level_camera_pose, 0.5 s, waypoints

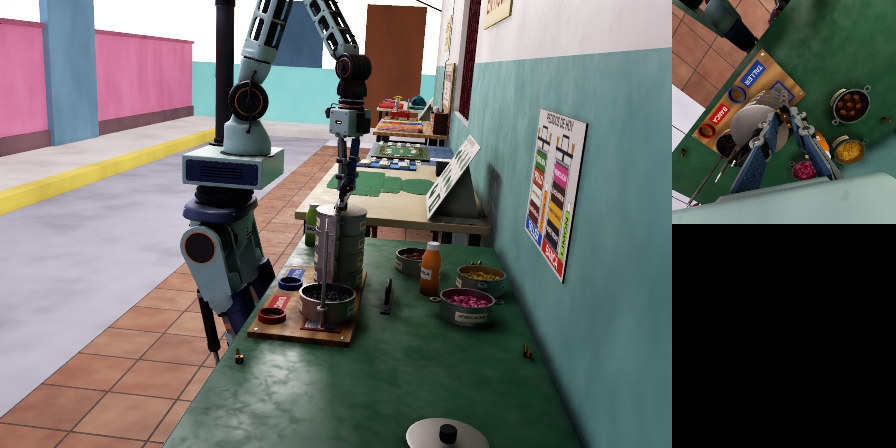R 43 288 1549, 0 100 0, 61 0 79, 22. Base. Camera 548, 1 25 97, 100 -5 0
R511572637500600500561500579022 B500500500

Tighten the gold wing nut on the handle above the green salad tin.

R511567637499600500518500598024
